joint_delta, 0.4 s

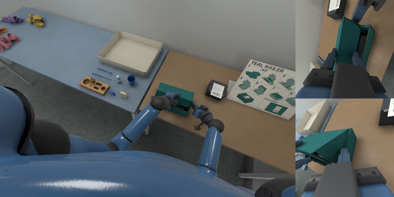R joints 13 -9 96 47 -49 -38, 534 -194 893, 74 40 -54, 25 -91 -32, 0. L joints -31 1 101 4 -53 -77, 525 -70 947, 61 -44 -66, -69 10 -71, 53. Torso joints 763. Base. Camera 91 15 1671, 48 11 -87, 22 -98 0

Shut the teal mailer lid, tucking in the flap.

R497502492491498505500 L488470474477599504499 B500500500
